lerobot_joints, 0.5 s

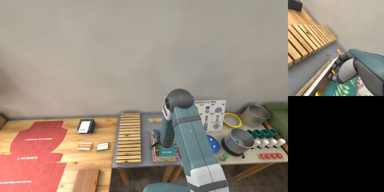R joints -19 61 122 -39 0, 479 163 123, 0 0 -100, 94 33 0, 18, tips 15 29 124, 21 62 125, 4 63 125. Torso joints 873. Base. Camera 21 185 1028, 71 11 -70, 15 -99 0
{"j1.pos": -19.3, "j2.pos": 61.0, "j3.pos": 121.6, "j4.pos": -39.5, "j5.pos": 0.2, "grip.pos": 19, "thumb_x.pos": 15.2, "thumb_y.pos": 29.5, "thumb_z.pos": 124.0, "index_x.pos": 21.1, "index_y.pos": 61.8, "index_z.pos": 125.0, "middle_x.pos": 3.8, "middle_y.pos": 63.0, "middle_z.pos": 125.2, "t1.pos": 872.5, "forward.pos": 0.0, "left.pos": 0.0, "turn_left.pos": 0.0}

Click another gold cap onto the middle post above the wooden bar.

{"j1.pos": -19.3, "j2.pos": 61.0, "j3.pos": 121.6, "j4.pos": -39.5, "j5.pos": 0.2, "grip.pos": 8, "thumb_x.pos": 15.4, "thumb_y.pos": 35.9, "thumb_z.pos": 124.0, "index_x.pos": 21.2, "index_y.pos": 61.1, "index_z.pos": 125.6, "middle_x.pos": 3.8, "middle_y.pos": 53.6, "middle_z.pos": 125.3, "t1.pos": 872.5, "forward.pos": 0.0, "left.pos": 0.0, "turn_left.pos": 0.0}
